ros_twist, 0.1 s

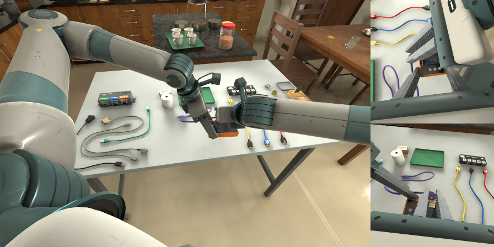R 599 192 121, 51 50 -71, 65 -75 -6, 19. L 526 198 116, 28 -34 -90, -77 -64 1, 70. Camera 123 46 580, 57 38 -73, 55 -84 0

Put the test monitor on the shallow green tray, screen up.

right_twist: {linear: {x: 0.000, y: 0.000, z: 0.000}, angular: {x: 0.00, y: 0.00, z: 0.00}}
right_gripper: {position: 0.000}
left_twist: {linear: {x: 0.000, y: 0.000, z: 0.000}, angular: {x: 0.00, y: 0.00, z: 0.00}}
left_gripper: {position: 0.059}
